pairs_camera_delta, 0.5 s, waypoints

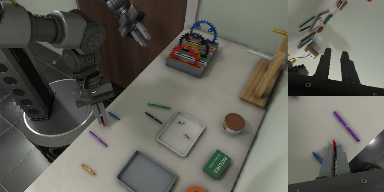R -132 71 673, 17 86 48, -93 30 -21, 5. L 3 -194 740, 48 77 -42, 50 -64 -59, 20. Camera 594, -3 -63 -78

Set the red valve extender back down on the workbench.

R: position x=-4 y=+12 z=+11 rotation rx=+0.0 ry=-0.1 rz=-0.1 grip=+15 | L: position x=+1 y=-1 z=+0 rotation rx=-6.4 ry=-9.9 rz=+5.6
